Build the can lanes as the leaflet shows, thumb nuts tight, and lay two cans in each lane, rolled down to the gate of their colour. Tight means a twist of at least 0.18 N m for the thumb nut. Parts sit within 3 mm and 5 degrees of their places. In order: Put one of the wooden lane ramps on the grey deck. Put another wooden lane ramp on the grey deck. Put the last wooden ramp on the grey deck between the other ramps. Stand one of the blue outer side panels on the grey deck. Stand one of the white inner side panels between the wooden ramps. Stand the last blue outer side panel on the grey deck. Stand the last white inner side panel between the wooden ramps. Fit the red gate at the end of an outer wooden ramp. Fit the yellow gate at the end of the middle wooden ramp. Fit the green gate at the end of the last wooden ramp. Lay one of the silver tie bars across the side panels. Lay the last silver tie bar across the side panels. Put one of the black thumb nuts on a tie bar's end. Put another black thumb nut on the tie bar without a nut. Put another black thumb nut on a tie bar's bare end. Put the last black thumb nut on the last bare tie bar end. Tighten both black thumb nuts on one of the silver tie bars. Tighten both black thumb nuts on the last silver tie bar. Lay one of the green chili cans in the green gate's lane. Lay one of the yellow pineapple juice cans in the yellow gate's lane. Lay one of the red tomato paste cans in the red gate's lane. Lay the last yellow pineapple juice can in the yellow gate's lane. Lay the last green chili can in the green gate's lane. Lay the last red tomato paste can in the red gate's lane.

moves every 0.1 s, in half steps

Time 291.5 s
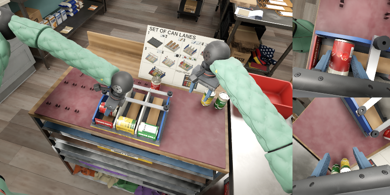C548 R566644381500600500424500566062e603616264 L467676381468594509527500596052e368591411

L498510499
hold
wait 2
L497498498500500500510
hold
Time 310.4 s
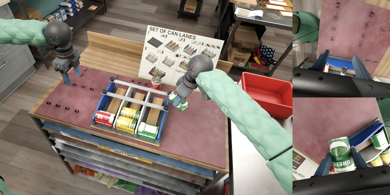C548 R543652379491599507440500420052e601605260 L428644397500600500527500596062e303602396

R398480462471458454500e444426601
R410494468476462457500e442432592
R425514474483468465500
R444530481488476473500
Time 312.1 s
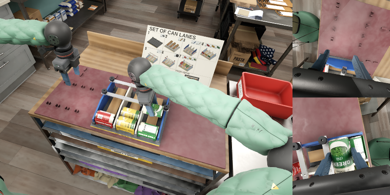C548 R519658370533594491473500404052e586589283 L428644397500600500527500596062e303602396

R501520498
R501542498
R502548497e504526518
R502542497e502522517
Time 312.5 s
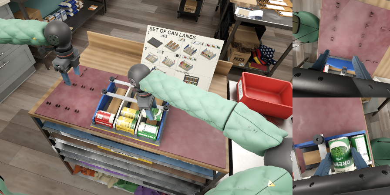C548 R519666370533594490473500404052e587593285 L428644397500600500527500596062e303602396

R499532497e500518516
R499522497
R500512496
hold
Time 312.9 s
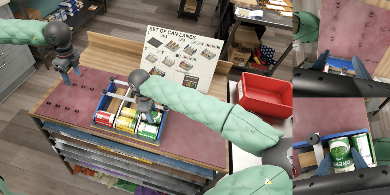C548 R519671370533594491473500404052e587595286 L428644397500600500527500596062e303602396

hold
hold
R501496498500500500510
R499496497500500500504
R499498497
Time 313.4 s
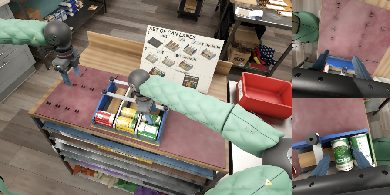C548 R519671370533594490473500404061e587595286 L428644397500600500527500596062e303602396

hold
hold
hold
hold
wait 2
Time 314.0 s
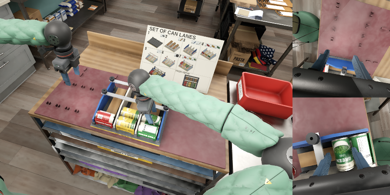C548 R519671370533594490473500404056e587595286 L428644397500600500527500596062e303602396

R501470498 L528502507498500492513
R504442497 L559508517494498483500
R515424494502500501500 L595516527491498470500e544516529
R531426490502500505500 L619520534489498462500e550524534
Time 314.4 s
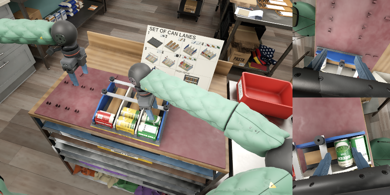C548 R520662370533594491473500404056e587592283 L439646401512599497527500596075e307603400

R564438479503500511500 L634522538488500456500e556534540
R594452470505500516500 L640522541487500454500e557542541
R613464465507500520500e552538394 L640520541489498455500e562548541
R619472463506500522500e546544397 L635518541489498455500e563554539
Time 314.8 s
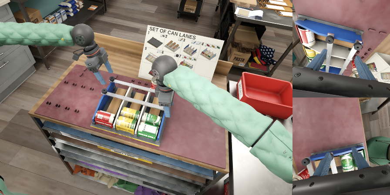C548 R535652366524597493473500404056e596595263 L464651409538592489526501596075e319610408

R619474463506500522500e538548402 L632518542488498452500e565560539
R615474466505500519500e531548415 L632518543488498452500e571568537
R609474469505502519500e524544424 L633518544488498452500e581576540
R593478472505502516500e517534441 L632518543489498455500
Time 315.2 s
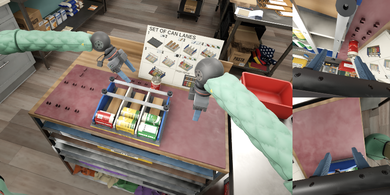C548 R563646359506600498473500404056e604604242 L496656420569570481526501597075e332622415

R569484479505500512500 L617520540489498457500
R544486486503500506500 L601518536492498461500
R518492492501500503500 L572514526493496471500
R502494497 L548508517496498479500
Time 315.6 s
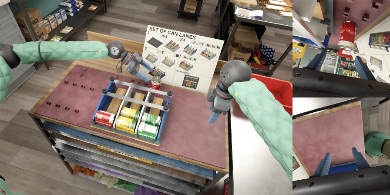C548 R574644356500600500473500404056e606608234 L518661428584550478525501597075e346638420

L521500507
hold
hold
hold
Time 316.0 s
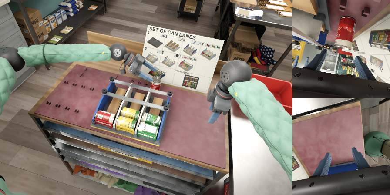C548 R574644355500600500473500404056e606608234 L521661429586546478525500597075e348641421

hold
hold
R495496502 L497498501
L495496502
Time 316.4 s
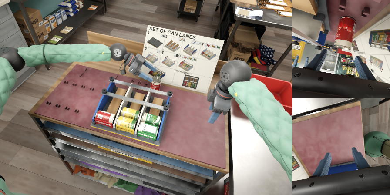C548 R574644356500600500473500404056e606608234 L521661430586546478524500597075e348641421

R495496502
hold
hold
hold
L504522497
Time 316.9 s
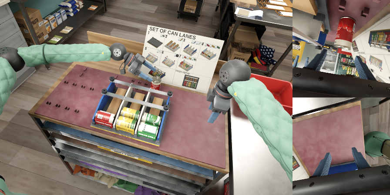C548 R574644356500600500473500404056e606608235 L520661430586546478524500597075e348641421

L510546494
L515560494
L515556494
L512554495e524534502
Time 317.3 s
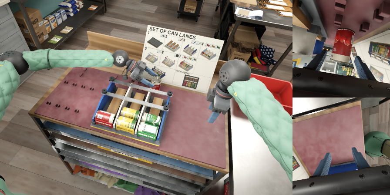C548 R574644356500600500473500404056e606608235 L524673429586546478525500597075e351647421

L507538495e520524502
L502520497
L499506497
hold
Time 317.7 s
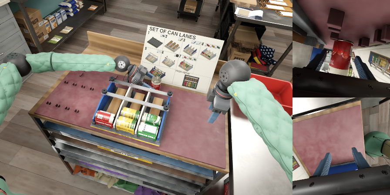C548 R574644356500600500473500404056e606608235 L525678429586546478524500597075e352649421

L497498498500500500460
L498496499500500500460
L498496499500498500460
L498496499500498500460
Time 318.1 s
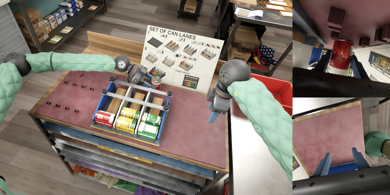C548 R574644356500600500473500404056e606608235 L525678429586546479524500597053e352649421

L497498498500500500490
L497498498500500500490
L497498498500500500490
hold
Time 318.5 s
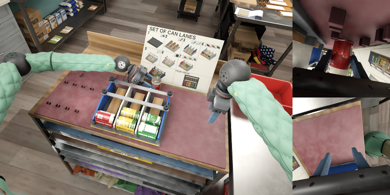C548 R574644356500600500473500404056e606608235 L525678429586546479524500597052e352649421

hold
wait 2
L497468498
L497436498
L490400492503500504500
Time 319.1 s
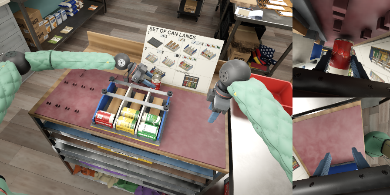C548 R574644356500600500473500404056e606608235 L525673429586546479524500597052e352646421

L477386483504502514500
L454392463509502533500e505420496
L430416445514502553500e508420493
L409446429518502570500e514398487
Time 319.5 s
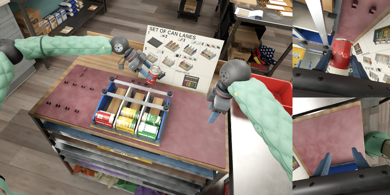C548 R574644356500600500473500404056e606608235 L519654423577561480525500597052e351628420

L399474423522502576500
L388490417525502583500
L378500414526502590500
L375504412526502592500e564386467
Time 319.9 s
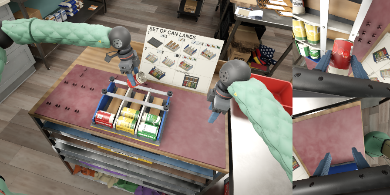C548 R574644356500600500473500404056e606608235 L494650404524597494526500597052e355603415

L378506414526502590500e573394463
L391512424523502579500e574406461
L410522439519500565500e570432468
L437528456512500548500e563448473
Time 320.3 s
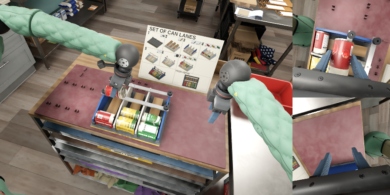C548 R574644356500600500473500404056e606608235 L473653388469594510527499596052e367582407

L462528474507502529500e551456474
R496496500 L480516487504500514500e533472482
L490504494e519494495
Le512506502
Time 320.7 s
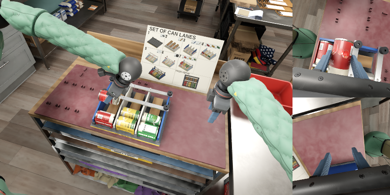C548 R574644356500600500473500404056e606608235 L468657384456589513527499596052e372575403

hold
hold
hold
L499496497
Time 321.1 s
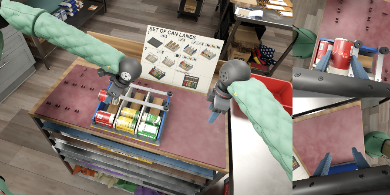C548 R574644356500600500473500404056e606608235 L468657384456589513527500596052e372575403

L499498497
L499498497
hold
hold
L497520498
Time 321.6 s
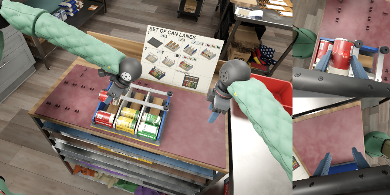C548 R574644356500600500473500404056e606608235 L468658384456589513527500596052e372575403

L497542498
L497548501499502502500
L499540502
L498532499e517518510
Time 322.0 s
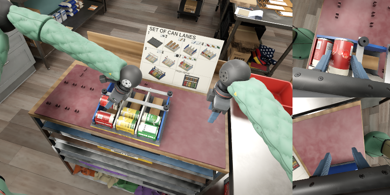C548 R574644356500600500473500404056e606608235 L468667384456589513528500596052e375580405

L497524498
L497510498
L497502498
hold
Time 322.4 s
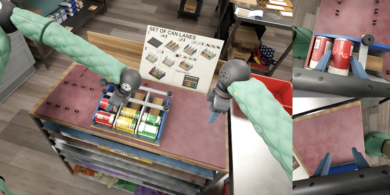C548 R574644356500600500473500404056e606608235 L468671384456589513528500596052e376581406

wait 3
L497496501
hold
L496496500
hold
hold
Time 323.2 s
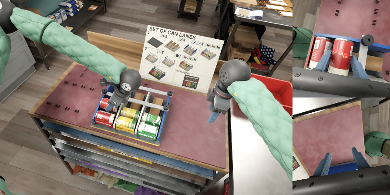C548 R574644356500600500473500404056e606608235 L468671384456589513528500596052e375581406

hold
L498496499500500500510
L498496499500500500504
hold
hold
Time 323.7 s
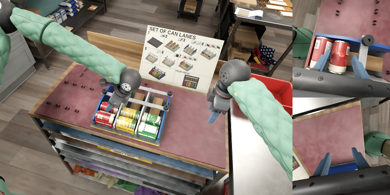C548 R574644356500600500473500404056e606608235 L468671384456589513528500596057e376581406

hold
hold
L497498498
hold
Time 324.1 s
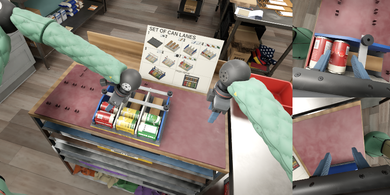C548 R574644356500600500473500404056e606608235 L468671384456589513528500596056e376581406

hold
hold
L497472501
L496446500
L489426503498500495500e474478490
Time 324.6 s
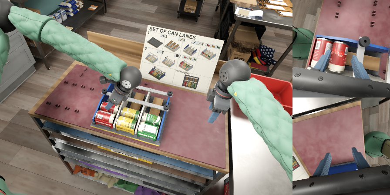C548 R574644356500600500473500404056e606608235 L468668385455589513528500596056e374579405

L475420511497500489500e449480490
L448428528495500481500e400500499
L426440543491500470500e359518499
L411450553490498465500e335528493
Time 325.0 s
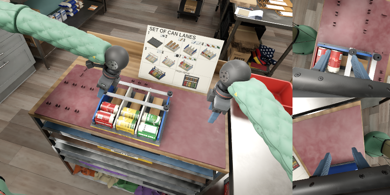C548 R574644356500600500473500404056e606608235 L458651390469595509528500596056e351577403

L410458551490500465500e339542489
L416462547489500466500e352556486
L429468541490500472500e379560488
L446474532494500478500e410550489
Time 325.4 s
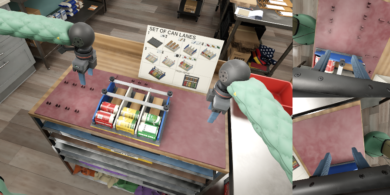C548 R574644356500600500473500404056e606608235 L441644400493600502528500596056e319587398

L463482521495500484500e443534491
L481490510e476518498
hold
hold
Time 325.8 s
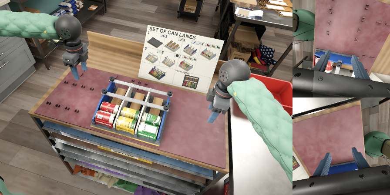C548 R574644356500600500473500404056e606608235 L436641403500600500528500596056e310592396

hold
hold
hold
hold
L499498497
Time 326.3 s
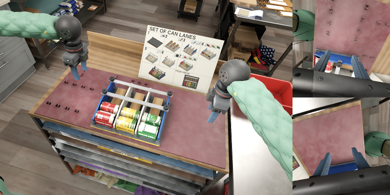C548 R574644356500600500473500404056e606608235 L436641403500600500527500596056e310592396

hold
hold
hold
hold
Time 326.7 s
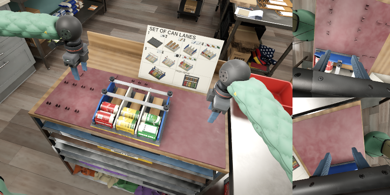C548 R574644356500600500473500404056e606608235 L436641403500600500527500596056e310592396

hold
hold
hold
hold
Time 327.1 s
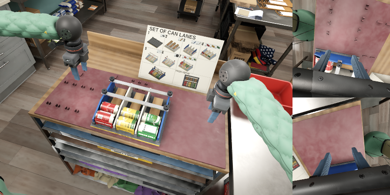C548 R574644356500600500473500404056e606608235 L436641403500600500527500596056e310592396

done
